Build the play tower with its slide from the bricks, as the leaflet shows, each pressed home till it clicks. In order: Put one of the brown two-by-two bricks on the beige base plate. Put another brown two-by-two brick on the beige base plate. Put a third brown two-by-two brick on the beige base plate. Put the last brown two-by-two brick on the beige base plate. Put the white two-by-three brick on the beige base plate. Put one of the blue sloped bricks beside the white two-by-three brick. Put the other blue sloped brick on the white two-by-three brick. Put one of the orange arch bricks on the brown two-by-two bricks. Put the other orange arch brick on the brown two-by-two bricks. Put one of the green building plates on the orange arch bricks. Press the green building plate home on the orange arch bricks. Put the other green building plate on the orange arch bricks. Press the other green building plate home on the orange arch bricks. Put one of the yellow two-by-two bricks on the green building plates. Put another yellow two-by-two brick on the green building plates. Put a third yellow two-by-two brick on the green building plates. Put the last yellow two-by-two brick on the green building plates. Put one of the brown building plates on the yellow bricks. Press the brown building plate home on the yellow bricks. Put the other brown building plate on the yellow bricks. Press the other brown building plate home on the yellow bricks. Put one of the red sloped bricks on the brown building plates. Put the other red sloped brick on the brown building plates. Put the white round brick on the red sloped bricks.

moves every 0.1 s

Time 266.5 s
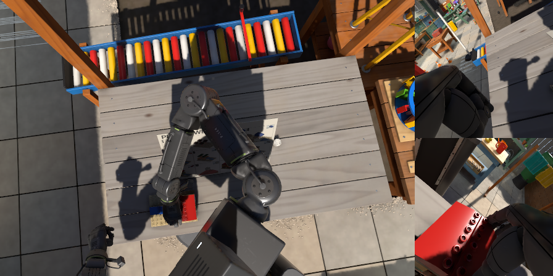C580 R476770229499600498513499401080t512485601i518592603m504589605r490585603l477583588e498697314 L419755212514598515544507410000t518463568i515461604m505463562r491466555l481468550e423695112

hold
R501501499
R502501499e498499499
Re498499499
R503501500
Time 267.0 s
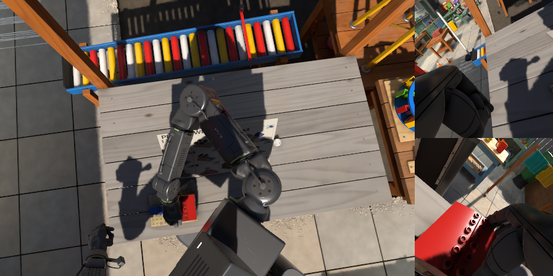C580 R476770228499600499513499401080t512485601i518591603m504589605r490585603l477583588e498697314 L419755212514598515544507410000t518463568i515461604m505463562r491466555l481468550e423695112

R503501501
hold
hold
hold
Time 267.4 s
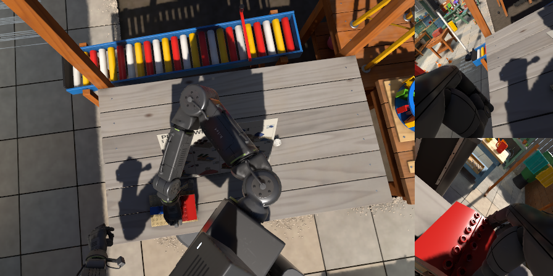C580 R476770229499600499513499401080t512485601i518592603m504589605r490585603l477583588e498697314 L419755212514598515544507410000t518463568i515461604m505463562r491466555l481468550e423695112

R501504500t501525504i499482504m500490501r500499500
R500507500t502542503i499473505m500485501r500497500
R501509500t502544502i499472505r500496500
R501512500i499472505
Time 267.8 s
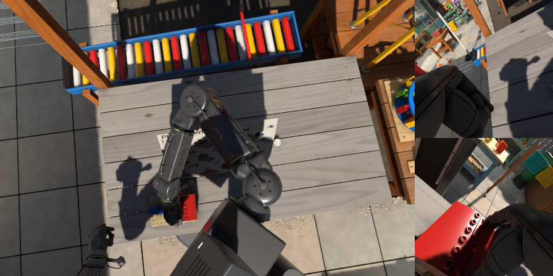C580 R476771228499600498513499401080t512485601i517591603m504588606r490584603l477583588e498697314 L419755212514598515544507410000t518463568i515461604m505463562r491466555l481468550e423695112

R501514501t502548500i499473504m500487500r500495501
R500515501
R501514501
R501514500
hold
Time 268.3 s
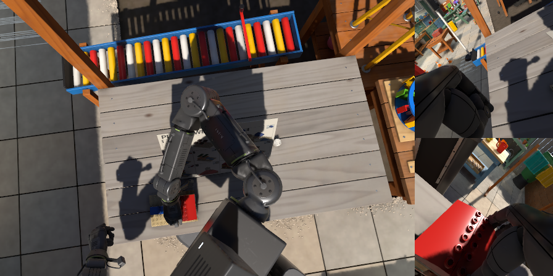C580 R476771229498600499513499401080t512485601i517592603m504588605r489583603l477583588e498698314 L419755213514598515544507410000t518463568i515461604m505463562r491466555l481468550e423695112

hold
R501507500
R501500500t501538503i500482505m500490501r500496500
R501500500t500512503i500494502m500496500r500499500l500501500
R501500499t500499499i500501500m500499500r500501500
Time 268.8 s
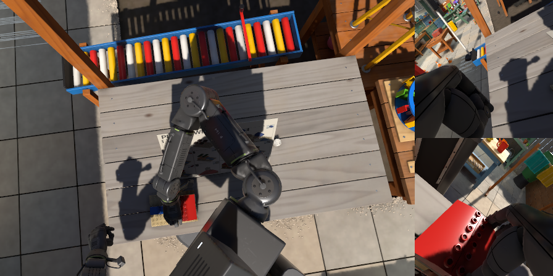C580 R476771229499600499513499401080t512486602i518592603m504590605r489583603l477584588e498697314 L419755213514598515544507410000t518463568i515461604m505463562r491466555l481468550e423696112

Rt500498499i500501500m500501500r500502500
Rt500498499i499502499m500501500r500503500l500502499
Rt500498498i499503498m500502499r500503500l500502499
Rt500496497i500506497m500507496r500509498l500505497
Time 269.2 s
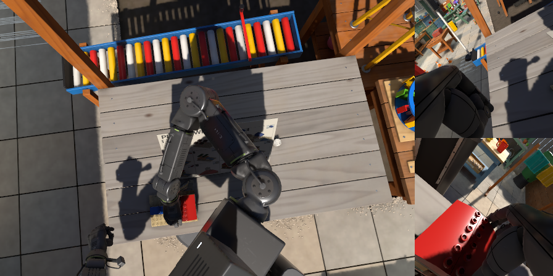C580 R476771229499600499513499401080t513482600i517594602m504591605r489586603l476586587e498698314 L419755212514598515544507410000t518463568i515461604m505463562r491466555l481468550e423695112

Rt499494495i501507495m500510494r500514494l500511492
Rt500497497r500510495
Rt500499499i500502498r500508495
Rm500501499l500505496
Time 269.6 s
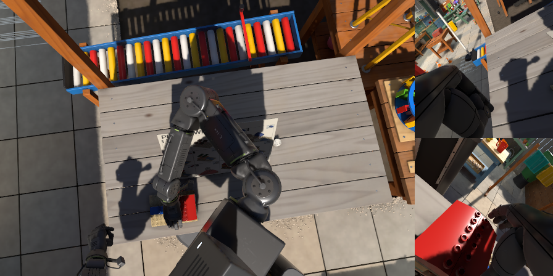C580 R476771228499600499513499401080t512478596i518601597m504601599r489598597l477594581e498698314 L419755212514598515544507410000t518463568i515461604m505463562r491466555l481468550e423695112

hold
R501499500i500499500
R501495500
R502489500e500490503
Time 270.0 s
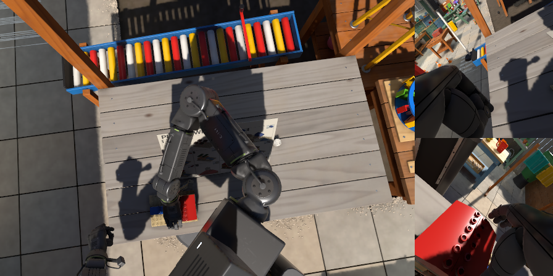C580 R476770228499600499513499401080t512478597i517600598m504601599r489601596l477598578e498697314 L419755212514598515544507410000t518463568i515461604m505463562r491466555l481468550e423695112

R502478500e500484503
R502471500e501480504
R501477500
R501488500
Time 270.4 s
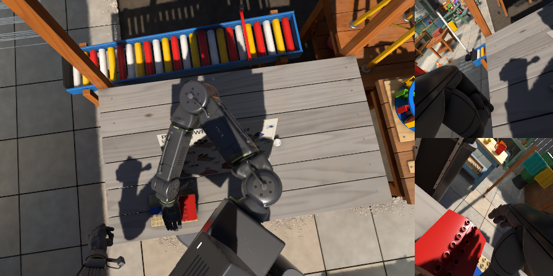C580 R476762228499600499513499401080t512478597i517600597m504601599r489601596l476598578e498691315 L419755212514598515544507410000t518463568i515461604m505463562r491466555l481468550e423695112

hold
hold
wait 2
Rt500503502i501497502m500498501r500493502l500499501
Rt501506505i502493505m501495504r500463502l501483510
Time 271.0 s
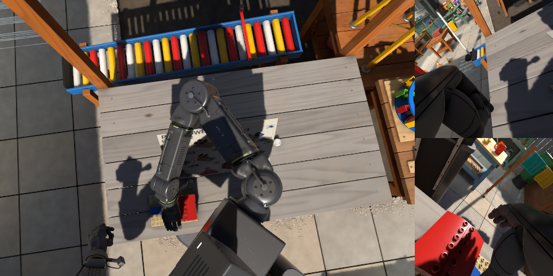C580 R476761229499600499513499401080t512479597i518599598m504600599r489599596l477598578e498691315 L419755212514598515544507410000t518463568i515461604m505463562r491466555l481468550e423695112

Rt502509506i502490507m501491506r502439482l503452507
Rt501509504m501491505r502445461l505439484
Rt499506502r504473462l505456463
Rt499503501m501497501r501495479l504483466
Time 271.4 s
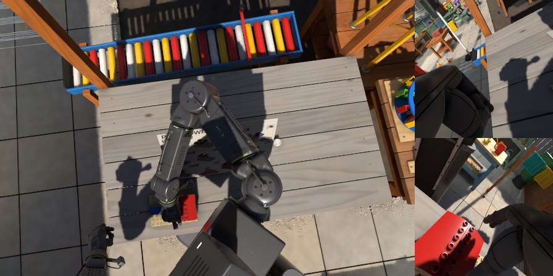C580 R476761228499600499513499401080t513488603i519588605m505591605r492535564l481534568e498691315 L419755212514598515544507410000t518463568i515461604m505463562r491466555l481468550e423695112

Rr500499492l502498485
Rr500499496l501500495
R504495506499500501500t500507501i500495500m500494500
R508487516497499501500t500513501i500489500m500488500
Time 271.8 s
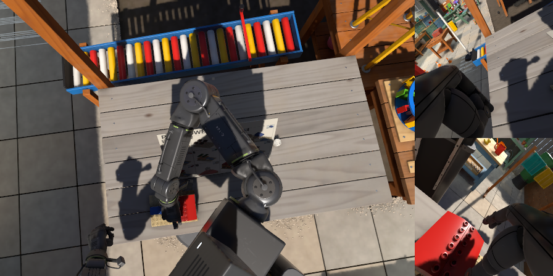C580 R476761229499600499513499401080t513490603i519586605m505588605r491534556l482533551e499691315 L419755212514598515544507410000t518463568i515461604m505463562r491466555l481468550e423695112

R513477529496502501500t500513501i501490500m500488500l500500499
R516471539496507501500i501494499m500488500
R518466546497513500500t500506500i500493499m500488500
R519463549498518500500i500491500m500495500e582478519 Le500502501
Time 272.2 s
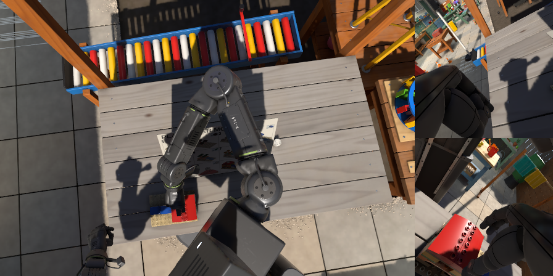C580 R481752241497600494506494400055t513505606i520574606m505572605r491534556l482533550e518686324 L419755213514598515544507410000t518463568i515461604m505463562r491466555l481468550e423695112

R519462551499520499500t500502498i500496500m500495500
R519461552499522499500t500502500i500496500m500497500
R519461552499522499500t500505500
R519461553500523499500t500505500
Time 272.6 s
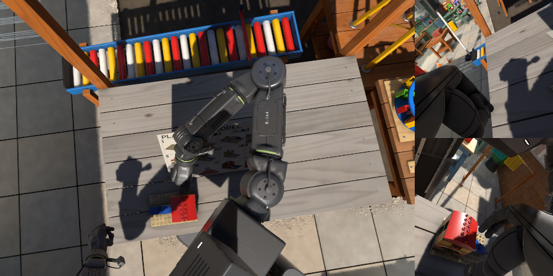C580 R487738260496600493480492402047t513508605i520567605m505567605r491534556l482533550e551680326 L419755213514598515544507410000t518463568i515461604m505463562r491466555l481468550e423695112

R520463553500523499500t500501500
R521465552500524499500t500507499i500496499m500496499r500500499
R523469551500524499500t500502500i501500500m500499500r501500500
R526473551500523498500i500501500r500500501
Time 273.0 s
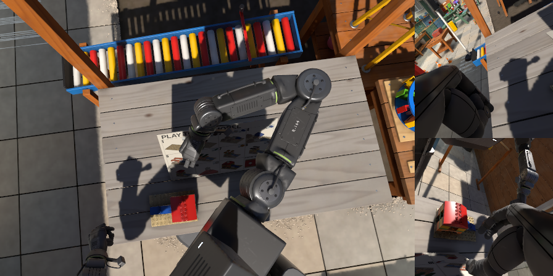C580 R494725278494600494453492412038t513514604i520565605m505565605r492534555l482533550e577683317 L419755213514598515544507410000t518463568i515461604m505463562r491466555l481468550e423696112

R529478550499523498500r500500501e546518466
R532483550499523498500m500501500
R535490548500524498500
R540497547500524497500e535506463
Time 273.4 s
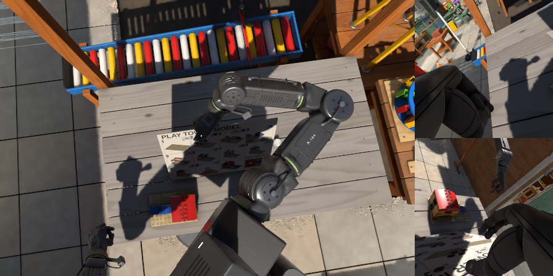C580 R504719296494600494430492429041t513512604i520566605m505566605r492534556l482533550e593689305 L419755213514598515544507410000t518463568i515461604m505463562r491466555l481468550e423695112

R544505545500523497500e532496462
R548513543500522497500e531485460
R551520540500522497500e527477461
R553526535500521496500e523478462
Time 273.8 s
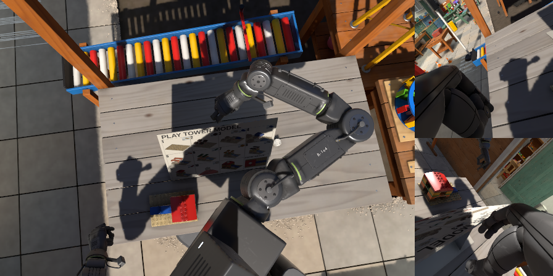C580 R520722312495600494413493451041t513512604i520566605m505566605r492534556l482533550e605686291 L419755213514598515544507410000t518463568i515461604m505463562r491466555l481468550e423696112

R554531531500520496500e518486466
R554534526500519497500e515494468
R555536520500520498500
R556537514500521499500
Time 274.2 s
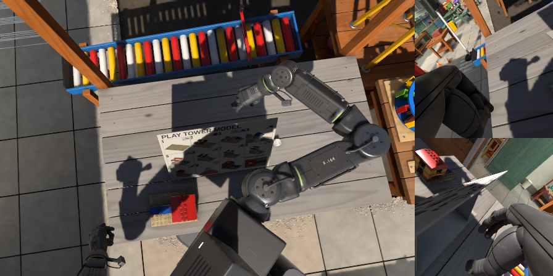C580 R539734322496600494404495474041t513512604i520566605m505566605r492534556l482533550e611683278 L419755213514598515544507410000t518463568i515461604m505463562r491466555l481468550e423696112

R556538505500522499500
R554538497500523500500
R552538487500523501500
R549537478501523502500e507499451
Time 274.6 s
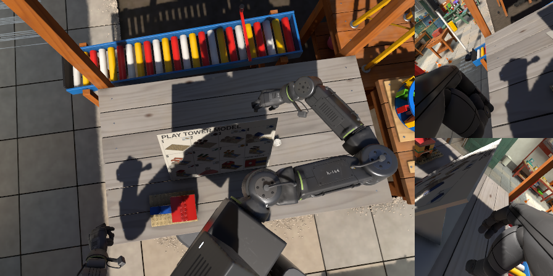C580 R559748322494600495400494502041t513512604i520566605m505566605r492534556l482533550e615685263 L419755213514598515544507410000t518463568i515461604m505463562r491466555l481468550e423696112

R545537470502523503500e503475461
R542536465502523503500e499453477
R540537463502522501500e496451493
R537538464502520499500e496466499
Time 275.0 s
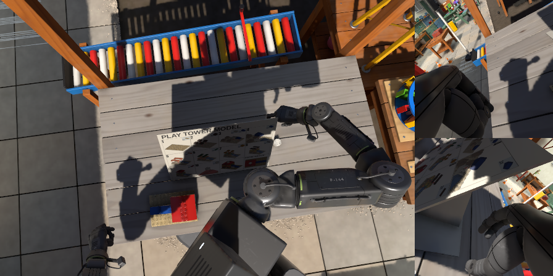C580 R574761311489599500405489529041t513512604i520566605m505566605r492534556l482533550e615673253 L419755212514598515544507410000t518463568i515461604m505463562r491466555l481468550e423696112

R529538468501516496500e498487499
R517536472500511495500e500502499
R505533478498506494500e501510501
R497529483498502493500e502512501
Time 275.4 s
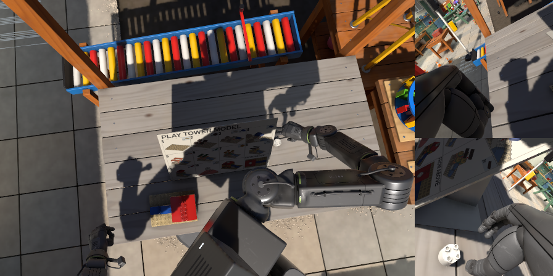C580 R582775301494600502411494544041t513512604i520566605m505566605r492534556l482533550e615672252 L419755212514598515544507410000t518463568i515461604m505463562r491466555l481468550e423696112

R494521489498500494500e502510502
hold
hold
hold
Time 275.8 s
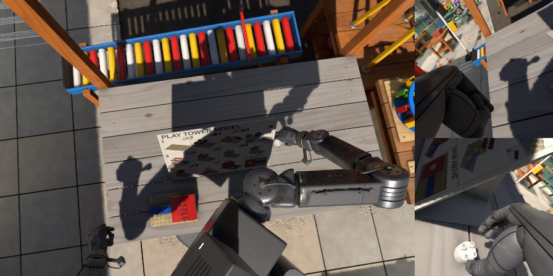C580 R580780298499600500410499544041t513512604i520566605m505566605r492534556l482533550e616674253 L419755213514598515544507410000t518463568i515461604m505463562r491466555l481468550e423695112

R500500500
hold
R499504500500500499500
R498510501e501509500
R498516501e501517501
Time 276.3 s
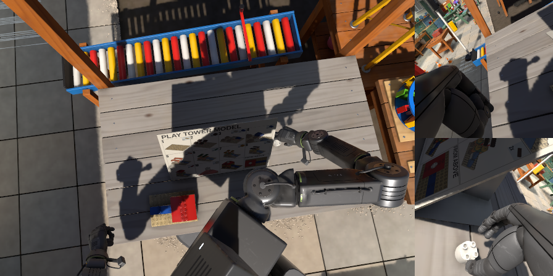C580 R580782298500600500410500544041t513512604i520566605m505566605r492534556l482533550e616676253 L419755212514598515544507410000t518463568i515461604m505463562r491466555l481468550e423695112

R499520501
R499519501500500499500t500505500i500495500m500495500
R500514500
R500508500t500505500i500495500m500495500
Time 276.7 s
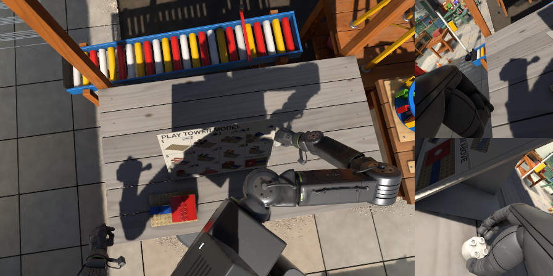C580 R580788298500600500410500544035t513516605i520563605m505563605r492534556l482533550e616682254 L419755213514598515544507410000t518463568i515461604m505463562r491466555l481468550e423696112

Rt500504500i500495500m500495500
Rt500504500i500495500m500495500
Rt500504500i500495500m500495500
Rt500502500i500499500m500499500
Rt501510498i499497499m500497499r500500498l500500499
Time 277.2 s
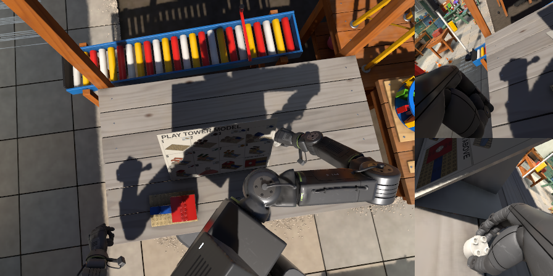C580 R580789298501600500410501544028t513518605i520558606m505558605r492534556l482533550e616683254 L419755213514598515544507410000t518463568i515461604m505463562r491466555l481468550e423696112

Rt501517495i499494498m500494497l501500498
Rt501519495i499492498m500492497r500500497
R499500500i499490498m499491497l501500498
Rr500500498l501500498
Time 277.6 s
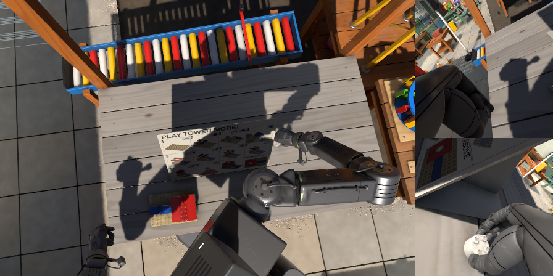C580 R580789298501600500410501544025t513520604i520559605m505558605r492534553l483533548e616683254 L419755213514598515544507410000t518463568i515461604m505463562r491466555l481468550e423696112

Rr500500498
Rm500491497r500500498l500500498
hold
Rr500500498l500500498
R500499501
R499493509500499501500r500500498l500501498
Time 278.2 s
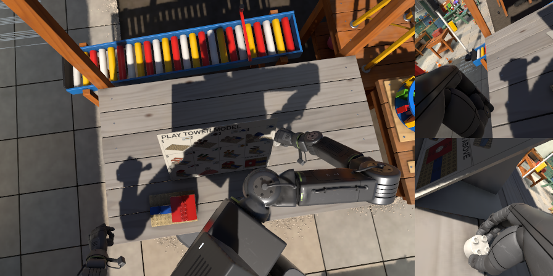C580 R580789298501600500410501544025t513520604i520558605m505558605r492533550l482533545e616683254 L419755213514598515544507410000t518463568i515461604m505463562r491466555l481468550e423696112

R499487520500498501500e499497511
R497486536499495502500e498500523
R493488548499492502500r500501499l500501499e497506531
R480488552500487502500
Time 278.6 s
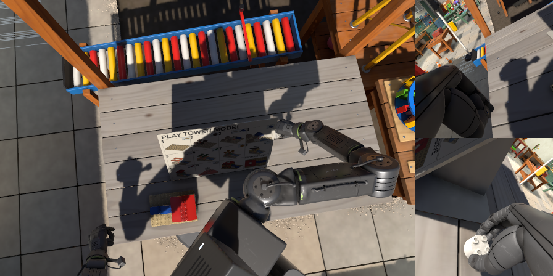C580 R578785309498600499408499539025t513520604i520558605m505558605r492533548l482534543e615682261 L419755212514598515544507410000t518463568i515461604m505463562r491466555l481468550e423696112

R466486549500483502500e490507545
R453484539501480501500e488503546
R446483530501478500500r499501499l500501500e485499547
R442482522502477500500
